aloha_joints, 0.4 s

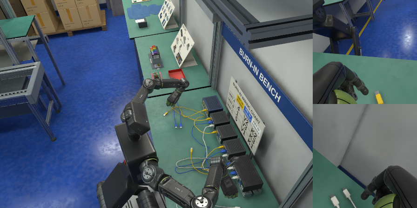R joints 125 64 -129 118 -110 100 -38, 426 -403 169, 16 0 -99, -1 -100 0, 12, tips 15 28 124, 15 66 126, 6 43 74, -10 40 66, -21 39 60. L joints 98 49 -117 59 -65 114 41, 419 450 111, -14 26 -96, 88 48 0, 14, tips 15 -26 125, 15 -67 125, 6 -43 74, -10 -40 66, -21 -39 60. Torso joints 386. Base. Camera -86 -848 1498, 21 68 -70, 93 -37 -8
[1.705, 0.862, -2.039, 1.025, -1.132, 1.993, 0.721, 0.14, 0.015, -0.026, 0.125, 0.015, -0.067, 0.125, 0.006, -0.043, 0.074, -0.010, -0.040, 0.066, -0.021, -0.039, 0.060, 2.190, 1.122, -2.258, 2.065, -1.926, 1.749, -0.659, 0.12, 0.015, 0.028, 0.124, 0.015, 0.066, 0.126, 0.006, 0.043, 0.074, -0.010, 0.040, 0.066, -0.021, 0.039, 0.060, 0.386, 0.000, 0.000, 0.000]

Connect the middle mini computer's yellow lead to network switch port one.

[1.601, 0.892, -1.981, 0.789, -0.927, 1.936, 1.049, 0.14, 0.015, -0.026, 0.125, 0.014, -0.067, 0.125, 0.006, -0.043, 0.074, -0.010, -0.041, 0.065, -0.021, -0.039, 0.059, 2.190, 1.122, -2.258, 2.065, -1.926, 1.749, -0.659, 0.12, 0.015, 0.028, 0.124, 0.015, 0.065, 0.125, 0.006, 0.043, 0.074, -0.010, 0.040, 0.065, -0.021, 0.039, 0.060, 0.386, 0.000, 0.000, 0.000]
